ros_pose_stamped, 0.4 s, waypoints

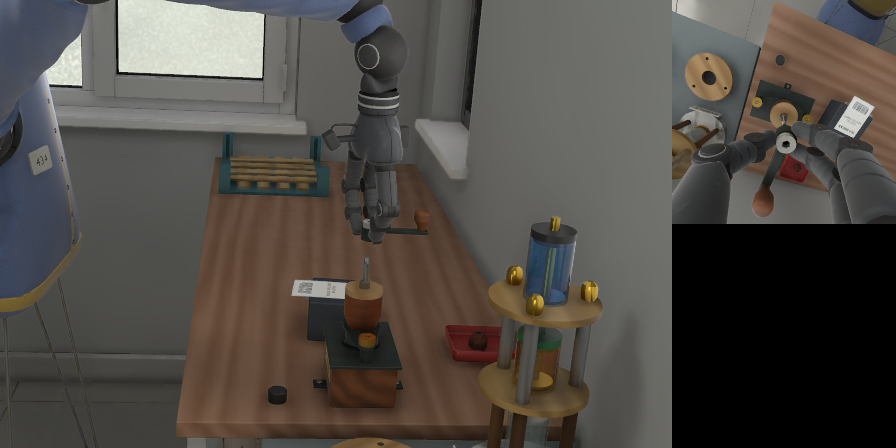R 737 -287 273, 2 5 -100, -38 92 4, 16, tips 0 -20 176, 15 19 177, -15 18 178. Base. Camera 703 -1702 737, -1 95 -31, 100 3 6
pose: {position: {x: 0.7366, y: -0.2871, z: 0.2729}, orientation: {x: -0.195, y: 0.980, z: 0.025, w: 0.013}}
gripper: {position: 0.0160}
thumb: {thumb_x: 0.0000, thumb_y: -0.0203, thumb_z: 0.1759}
index: {index_x: 0.0152, index_y: 0.0187, index_z: 0.1772}
middle: {middle_x: -0.0152, middle_y: 0.0178, middle_z: 0.1776}
base: {forward: 0.0000, left: 0.0000, turn_left: 0.000}

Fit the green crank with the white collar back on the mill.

pose: {position: {x: 0.7520, y: -0.2792, z: 0.2581}, orientation: {x: -0.211, y: 0.977, z: 0.018, w: 0.006}}
gripper: {position: 0.0010}
thumb: {thumb_x: 0.0000, thumb_y: -0.0066, thumb_z: 0.1702}
index: {index_x: 0.0152, index_y: 0.0090, index_z: 0.1736}
middle: {middle_x: -0.0152, middle_y: 0.0060, middle_z: 0.1728}
base: {forward: 0.0001, left: 0.0000, turn_left: 0.000}
